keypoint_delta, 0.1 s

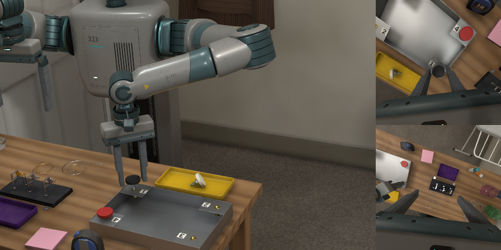R -449 612 1445, 0 100 0, -97 0 26, 128. L -190 831 1423, 0 100 0, -95 0 -32, 49. Camera 904, -2 43 90, 100 5 0

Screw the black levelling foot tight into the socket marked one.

R500500500500499500500500500 L500500500525499466474499534
